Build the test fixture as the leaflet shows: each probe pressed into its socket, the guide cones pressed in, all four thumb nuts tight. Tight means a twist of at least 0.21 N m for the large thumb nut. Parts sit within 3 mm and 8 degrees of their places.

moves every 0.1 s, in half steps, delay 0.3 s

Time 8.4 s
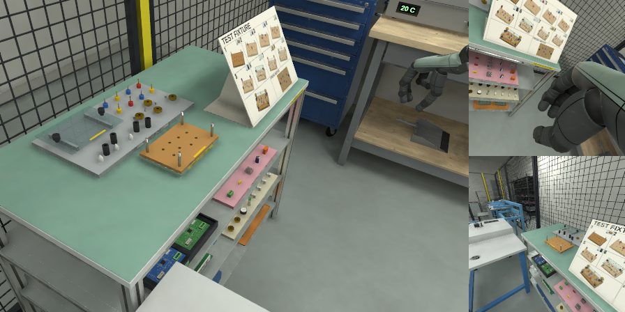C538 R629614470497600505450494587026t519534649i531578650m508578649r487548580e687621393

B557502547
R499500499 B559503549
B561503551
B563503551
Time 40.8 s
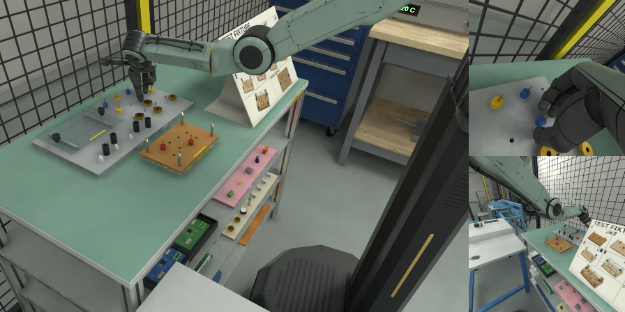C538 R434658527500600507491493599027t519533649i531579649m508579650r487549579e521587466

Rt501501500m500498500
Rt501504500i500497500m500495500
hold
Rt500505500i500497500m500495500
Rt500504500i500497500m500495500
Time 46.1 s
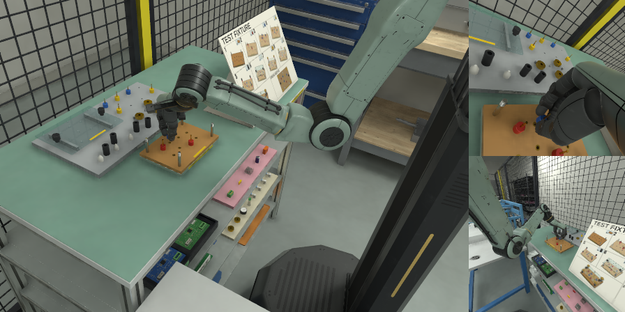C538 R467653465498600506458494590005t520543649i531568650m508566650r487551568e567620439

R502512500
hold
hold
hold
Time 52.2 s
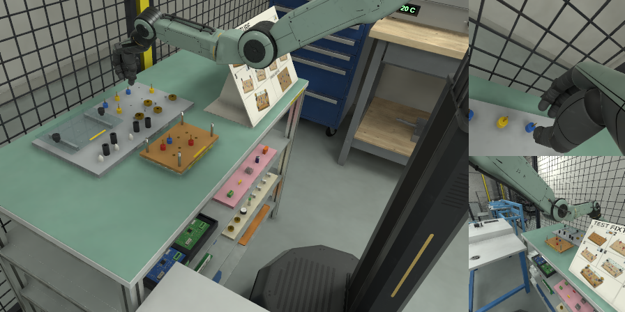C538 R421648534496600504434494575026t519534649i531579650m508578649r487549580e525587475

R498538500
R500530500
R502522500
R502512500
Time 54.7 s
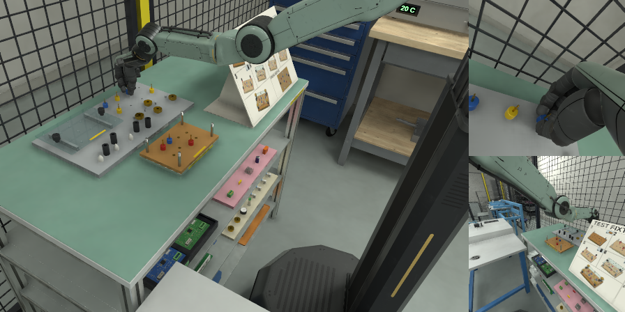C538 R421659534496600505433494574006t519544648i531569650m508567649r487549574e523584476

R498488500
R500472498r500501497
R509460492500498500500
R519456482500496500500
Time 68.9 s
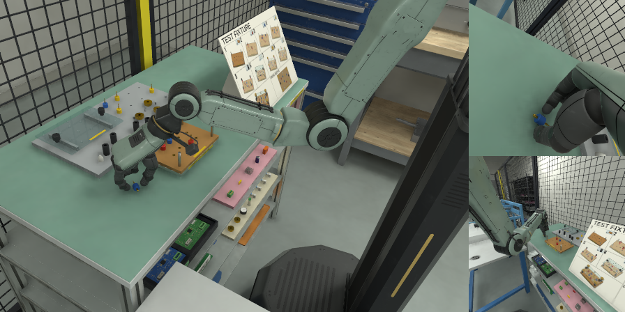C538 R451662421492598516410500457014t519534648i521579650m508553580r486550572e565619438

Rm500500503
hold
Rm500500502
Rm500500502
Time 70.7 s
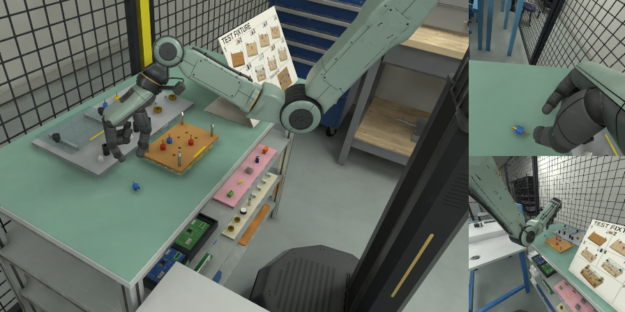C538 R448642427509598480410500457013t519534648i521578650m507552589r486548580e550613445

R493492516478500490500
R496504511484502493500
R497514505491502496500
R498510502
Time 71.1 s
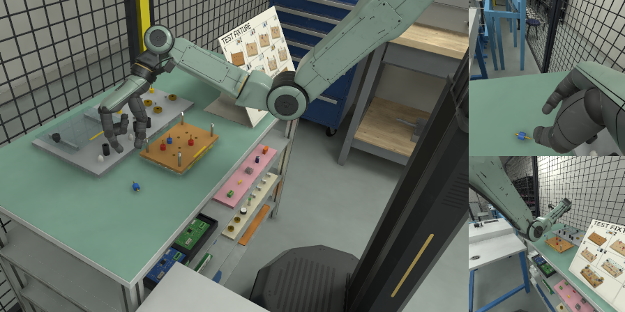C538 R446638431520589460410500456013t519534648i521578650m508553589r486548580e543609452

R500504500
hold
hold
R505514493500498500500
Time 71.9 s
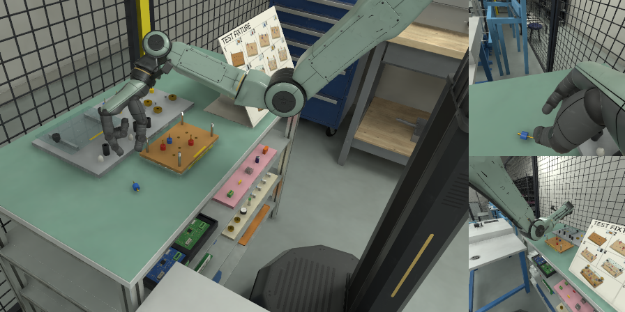C538 R447642430522586455410500456013t519534648i521578650m508553589r486548580e542607454

R514556475500494500500
R508544486
R503534495
R500524498
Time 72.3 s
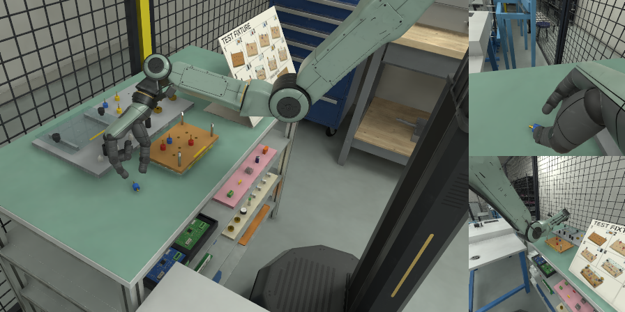C538 R450655424524587456413500451013t519534648i521578650m508553589r486548580e544609451

R500516500
R500508500
R500502500
Rt500501500i500498500
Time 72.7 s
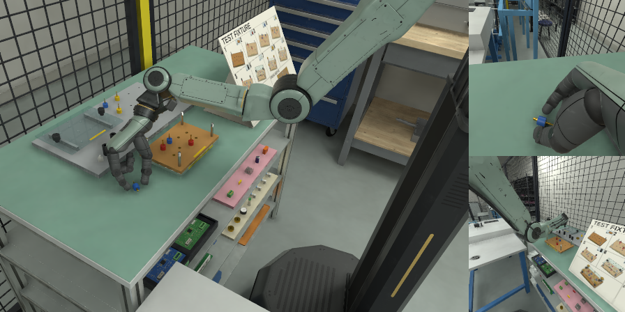C538 R450662423525586456413500450013t519534648i521578650m508553589r486548580e544610450

Rt499504500i500495500
Ri500495500
Ri501494500
Rt500505500i501494500
Rt500505500i501494500
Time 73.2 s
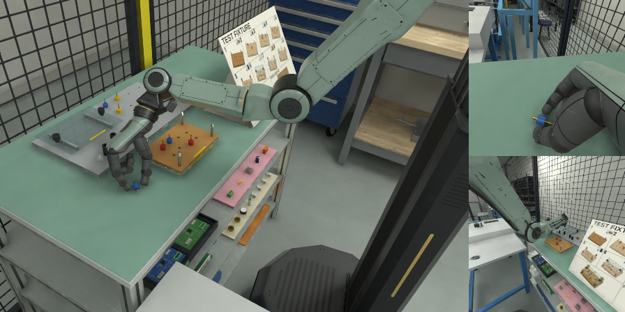C538 R450662423525586456413500451012t520534648i521576650m508553589r486548580e544610450

Rt500506500i501494500
Rt499507500i500494500
Rt499504499i500497499
Rt500507498i501493497m500500499r500500499
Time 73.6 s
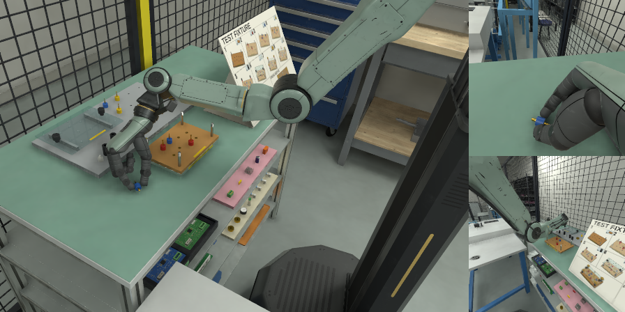C538 R450662423525586456413500451006t520536649i522569651m508553589r486548580e544610450

Rt500511496i502490495m500499496r500500496
Rt500512496i502489496
Rt500513497m500500496r500500496
Rm500500496r500500497
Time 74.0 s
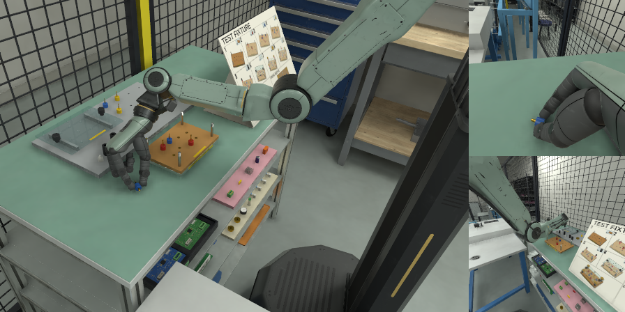C538 R450662423525587456413500451003t520538649i522567651m508553589r486548579e544610450

Rm500500496r500500497
Rm500500496r500501497
hold
R500500500m500500496r500501497
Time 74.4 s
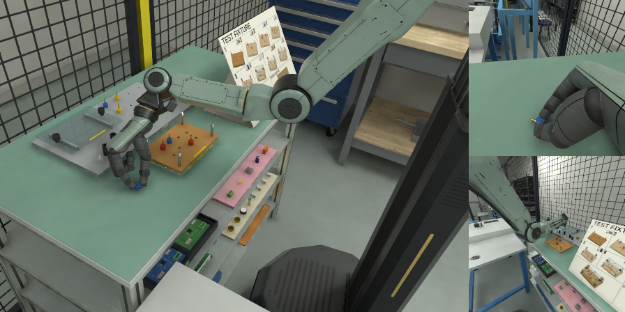C538 R450662423525586456413500451002t520538649i522567650m508552584r486549574e544610450

R500490500
R498474500t501510497i502490497m500501497r500501497
R498454500502500502500t501507498i501493498
R496442501505500503500t501505498i500494498m500501501r500501500
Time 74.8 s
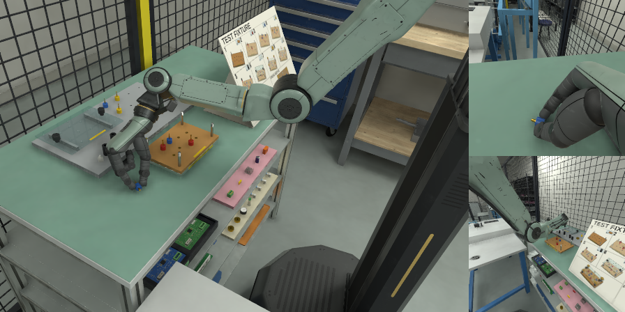C538 R450662423525586456413500451002t520539649i522567650m508552580r486549571e545610450

R485450505514500508500t501506498m500500502r500500502
R472462511525500514500t502508498i501492498
R466476512529500517500t502509498
R464486513531500517500t502506499i501494498
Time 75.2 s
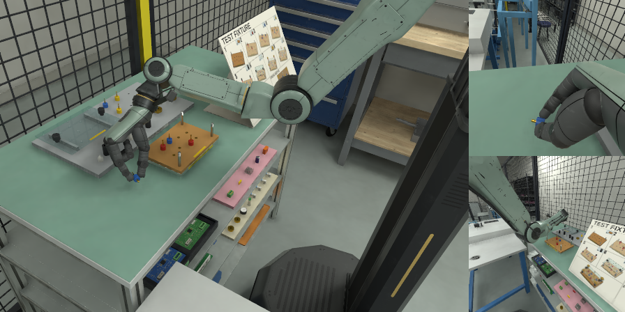C538 R450653423523588458413500451003t519539649i522567651m508553577r486551568e545610450

R464492513532500519500m500500501
R464494513532498519500r500500501
R466496512534500518500t501508498i501493498
R466496512532500519500t501509498i501492498m500500499r500500499
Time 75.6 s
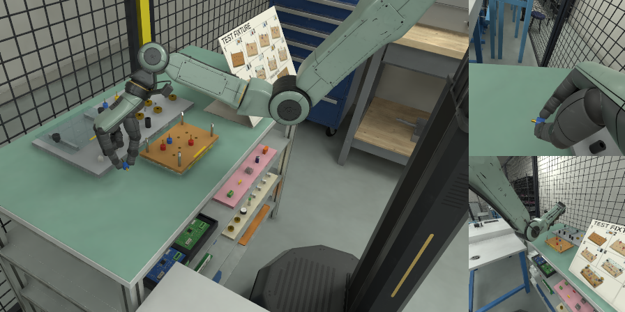C538 R442648426513597478413500451003t520539649i522567651m508553578r486550570e543609448

R466496512532500519500t501510497i501491497m500501498r500501498
R466496512532500519500t501511497i502489496m500501497r500501497
R466496512532500519500t501511497i502488496
R466498512534500520500
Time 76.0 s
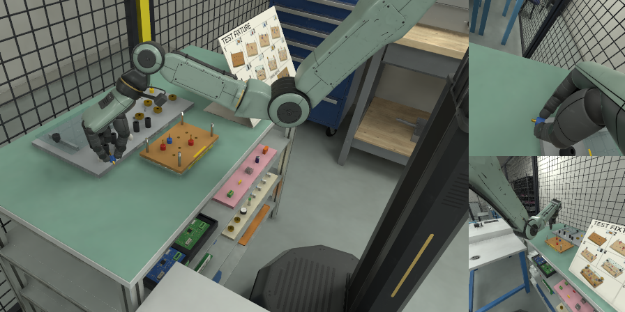C538 R434647430499600502413500451003t520539649i522567651m508553579r486550571e542609444

R466498512534500520500i502489496
R468500512532500519500
R466500512532500519500
R466502512532500519500
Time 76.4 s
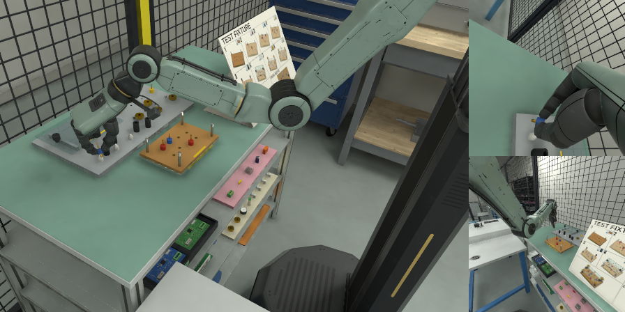C538 R425646435485595526413500451002t520539649i522567651m508554576r486551568e541608440

R466502512532500519500
R464502515532500519500
R464502515532500519500
R466502514532500519500
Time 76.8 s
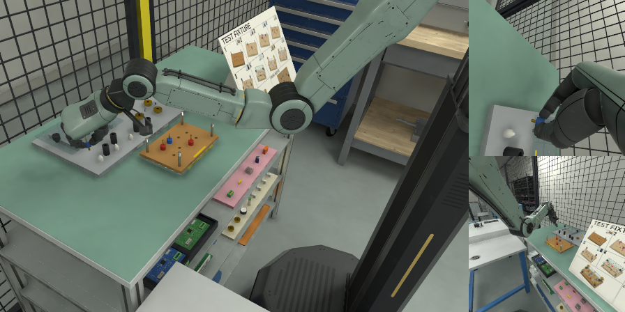C538 R417645438473583548413500451002t520539649i522567650m508554576r486551568e541608436

R468506512530498519500t502512497m500500499
R474510511525498516500
R483516509518500511500
R489518504511500506500
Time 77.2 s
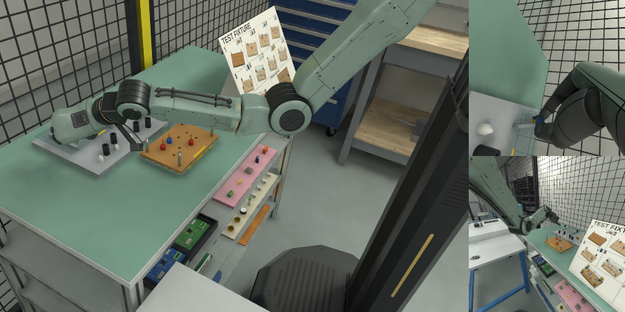C538 R408644443463565567413500451002t520539649i522567650m508554576r486551568e539607433

R496514501
Rt502508498i501492498
Rt502505499i500495499m500500502r500500501
Rm500499503r500499502
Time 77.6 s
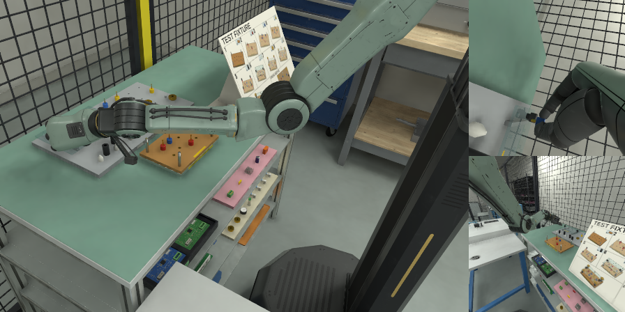C538 R403647445458551575413500451002t520539649i522567650m508554575r486551568e537605432

R500500502500500502500i501494498m500499504r500499503
R500504502503500506500
R500508500504500509500
R502508500504500511500
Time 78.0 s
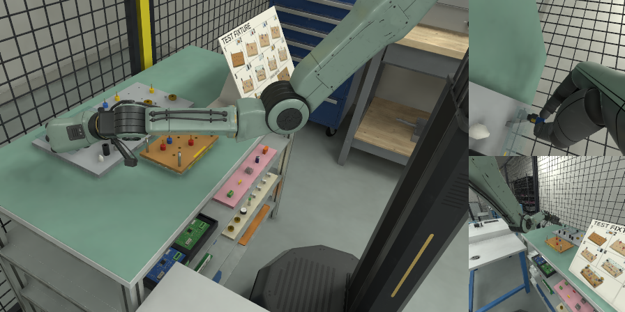C538 R403647445458551575413500451003t521539649i522567651m508554577r486551569e537605432

R502508500506500513500
R502510500506500511500
R502508500503498508500
hold
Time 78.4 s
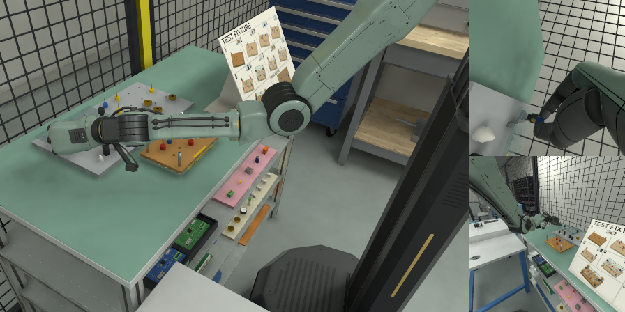C538 R403648445455546576413496451003t521538649i522567651m508553580r486550571e539606432

R500500502500500502500
hold
R500500500
R500502500
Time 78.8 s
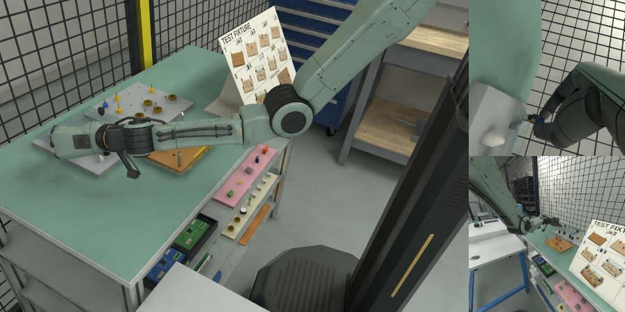C538 R403650445451541577414492450003t521538649i522567651m508553580r486550571e540607431

R496510501504500501500
R494516503506500501500
R496518501504500499500
R498514500502500500500
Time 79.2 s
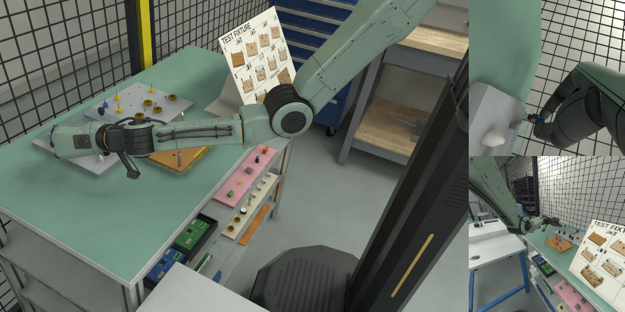C538 R403650445451541577414492450003t521538649i522567651m508553580r486550571e540607431

R500510500
R502512500t501507498i501494498m500500501r500500501
Rt502508498i501492498
Rt502508498i501492497m500500499r500500499
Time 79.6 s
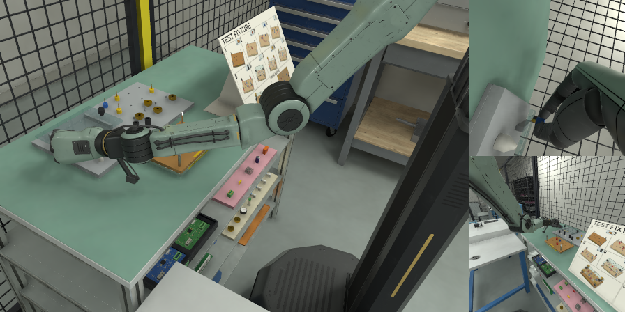C538 R402653445451538579414493450003t520539649i522567651m508553580r486551571e537605431

R498500502t499503499i500497499
Rt499503499i501497499m500500498r500500498
Rt499499501i500502502m499499510r500498509
Rt499501501i500501501
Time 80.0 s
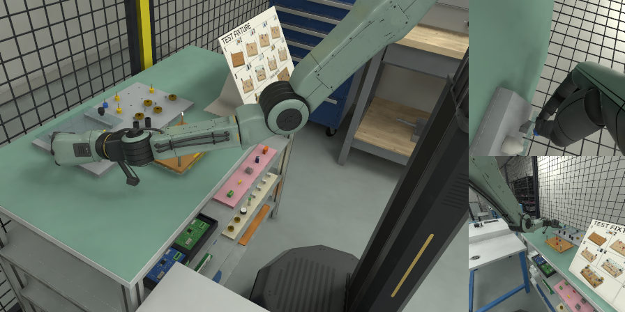C538 R402655445451538579414493450000t521545648i523561649m508553580r486550571e537605431

Rt499502501
R500496500t499500500i499505500
R500480502494504501500
R500468502489508504500t500499500
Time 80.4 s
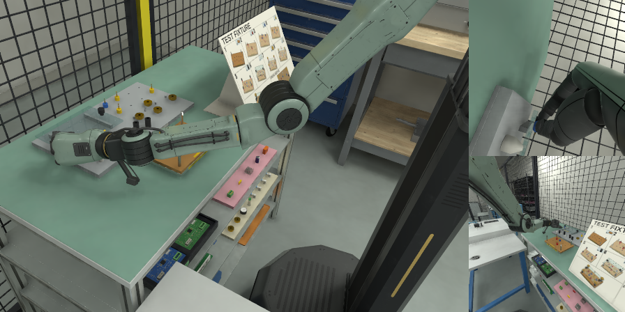C538 R402654445451538579414493450000t520544648i523563650m508552587r486548577e537605431

R499468504483512507500
R499474506477516508500
R497478507474520511500
R497482507474522511500
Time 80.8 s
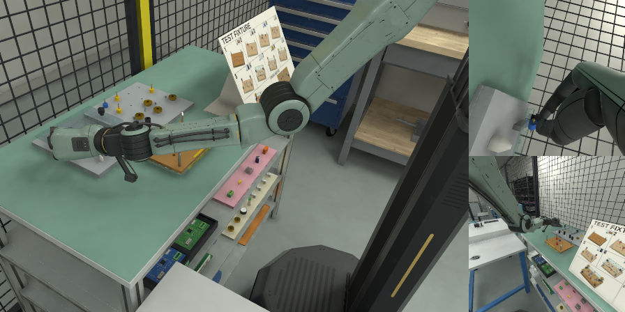C538 R402651446453541578412490453000t519545648i522567650m507552589r486549579e538605431

R499486508474520511500
R501486508474520511500
R499484508471520509500
R497484509471520509500
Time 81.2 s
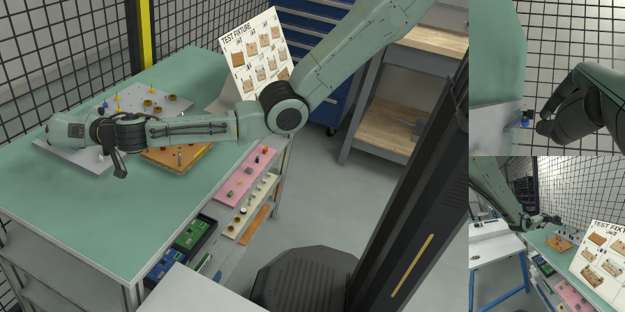C538 R402646447461553575408475469000t519544649i522568650m507552589r486549579e536604430

R499486508474520511500
R501486508474520511500
R499486508474520511500
R500486510473520509500
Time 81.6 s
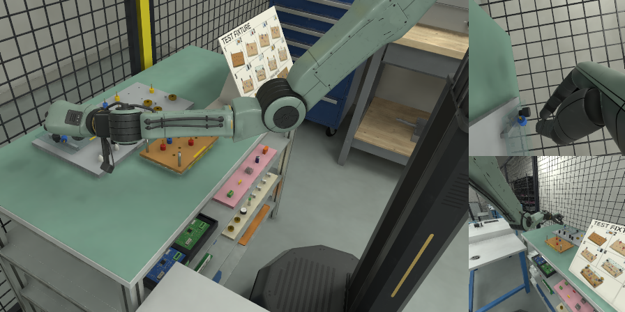C538 R402644449467566568407463490000t519544649i522568650m507552589r486549579e534603430

R500486510473520509500
R499484508472520511500
R501486508472520511500
R502486510473520509500
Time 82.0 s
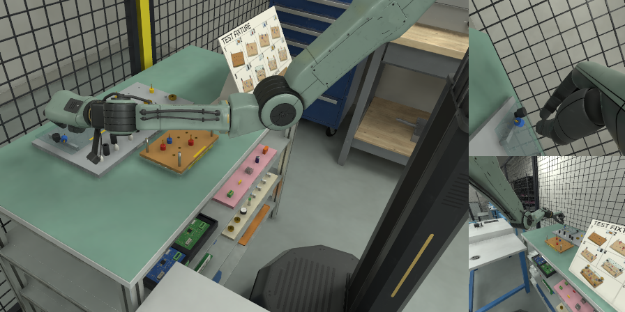C538 R403641450471576558411456513000t519544649i522568650m507552589r486549579e533602430

R500486510473520509500
R500488510473520509500
R502488510473520509500
R502486510474520511500
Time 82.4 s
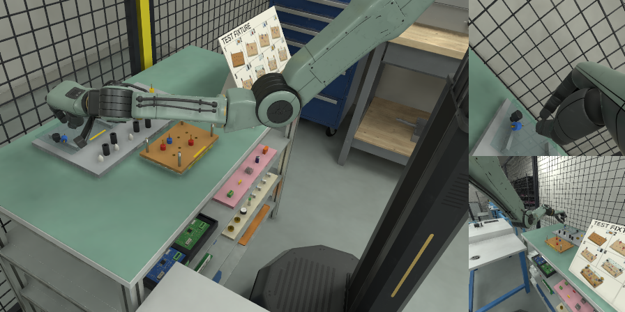C538 R403638451472585544418455536000t519544649i522568650m507552589r486549579e531600431

R502486510472520511500
R502486510471520509500
R500488510473520509500
R502490512474520511500
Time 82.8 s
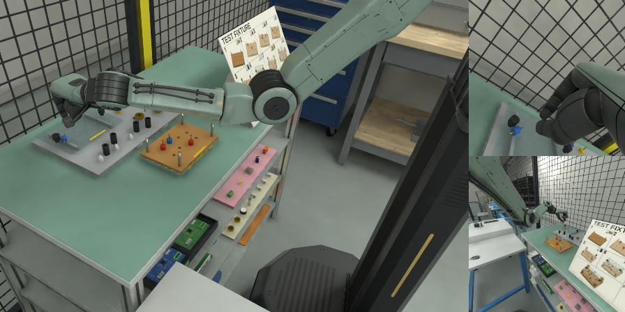C538 R403636453471591529429459557000t519544649i522568650m507552589r486549579e530599433

R502488512474520511500
R502488510473520509500
R501488508471520509500
R504488509471520509500
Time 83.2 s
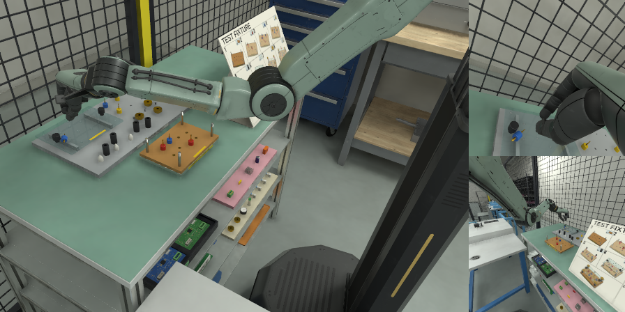C538 R403633455466593514443468575000t519544649i522568650m507552589r486549579e528598434

R502490512473520509500
R502492510474518511500
R501494508475518509500
R503500508481514506500
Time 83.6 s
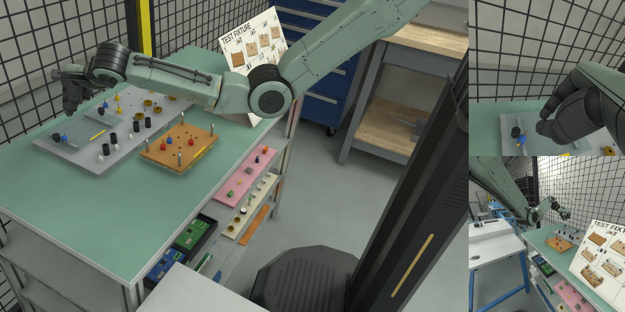C538 R403631456460592499458482589000t519544649i522568650m507552589r486549579e528598436

R501508506487510504500
R500514502492506503500
R500510500
hold
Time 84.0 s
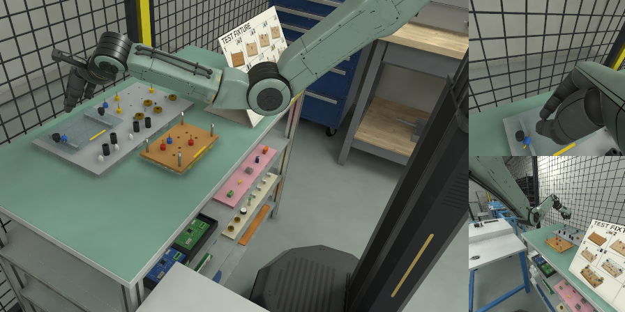C538 R404629458453588488471497596000t519544649i522568650m507552589r486549579e527598439

hold
R493518495
R484542493
R476558490
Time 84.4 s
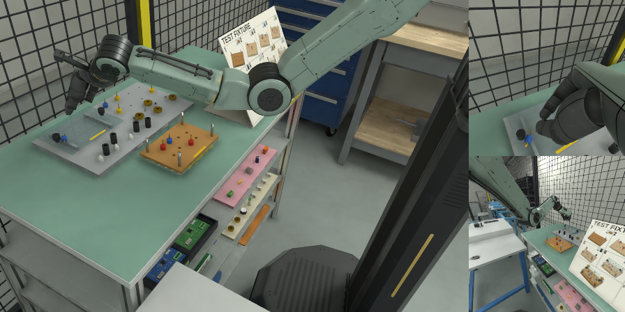C538 R403631458452587487473500596000t519544649i522568650m507552589r486549579e528598439

R474566489
R480560491
R487544496
R496528499
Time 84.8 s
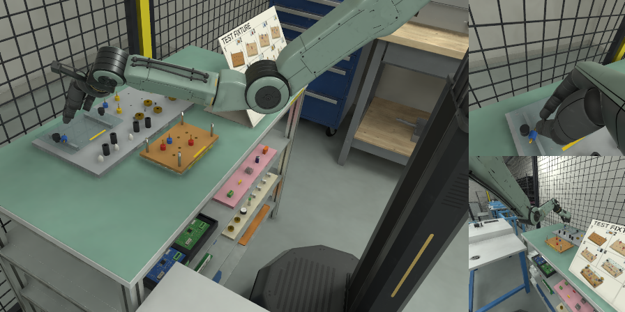C538 R400640456452587487473500596000t519545649i522568650m507552589r486549579e525596438

R500514500
R500508500
hold
hold
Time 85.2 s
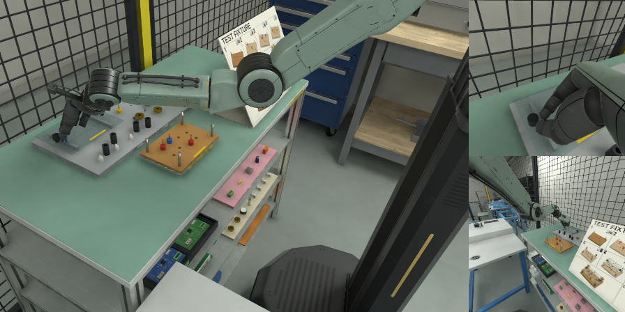C538 R397650455452587487473500596000t519544649i522568650m507552589r486549579e522592438

hold
hold
hold
hold
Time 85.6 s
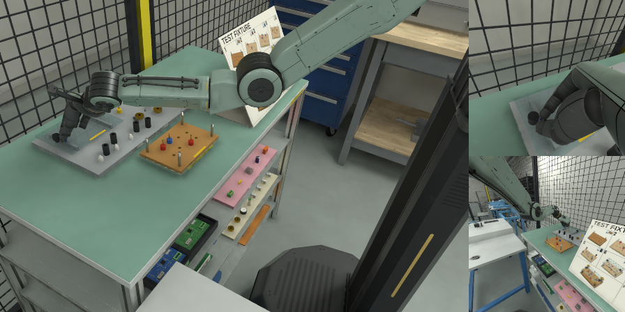C538 R397651455452587487473500596000t519544649i522568650m507552589r486549579e522592438

R500502500
R500504500
hold
hold
R499502506500502500500
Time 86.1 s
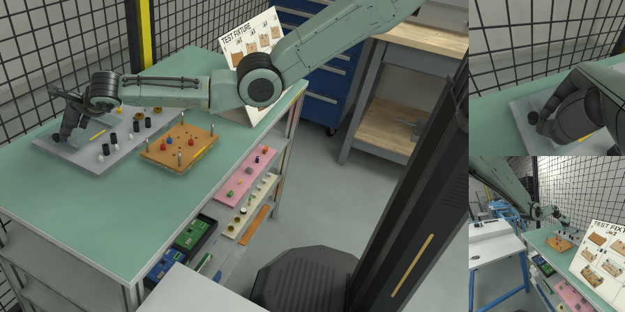C538 R397651455452587487473500596000t519544649i522568650m507552589r486549579e522592438

R498502511500506500500
R497502515500508500500t500501500
R497502515500508498500
R496500513500506498500
R496502513500506500500
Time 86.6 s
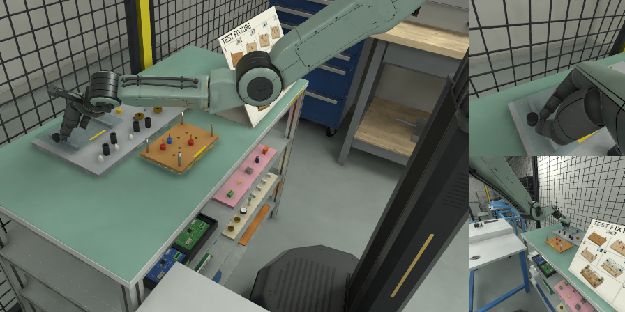C538 R397651456451586488475500597000t520544649i522567650m507552589r486549579e521591438

R496502513500508500500
R496500513500508500500t499502500
R496500513502506500500t499502499
R496500511502506500500
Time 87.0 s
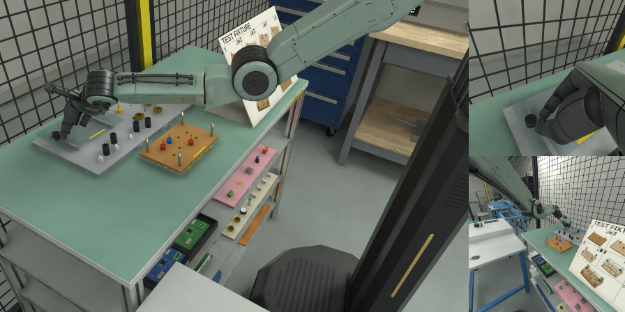C538 R396652459451587490480500598000t520544649i522568650m507552589r486549579e518588438

R497500507500504500500t498502499
hold
hold
Rt499502500
